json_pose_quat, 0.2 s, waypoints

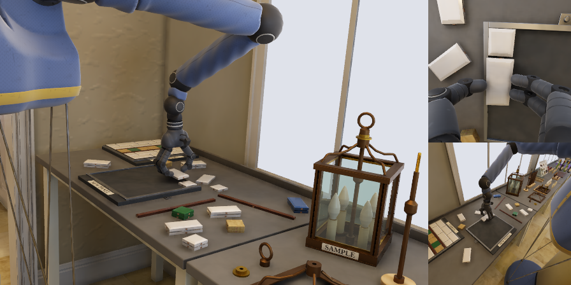R 634 -163 41, 7 -2 -100, -94 33 -7, 42, tips 0 -35 159, 15 30 160, -15 30 160. Base. Camera -726 -1179 553, 83 52 -22, 54 -84 6
{"arm": {"position": [0.634, -0.163, 0.041], "rotation": [0.022, -0.580, 0.814, -0.030], "gripper": 0.042, "thumb": [0.000, -0.035, 0.159], "index": [0.015, 0.030, 0.160], "middle": [-0.015, 0.030, 0.160]}, "base": [0.000, 0.000, 0.000]}

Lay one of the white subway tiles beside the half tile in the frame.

{"arm": {"position": [0.632, -0.162, 0.028], "rotation": [0.022, -0.579, 0.815, -0.031], "gripper": 0.027, "thumb": [0.000, -0.029, 0.157], "index": [0.015, 0.025, 0.159], "middle": [-0.015, 0.024, 0.158]}}
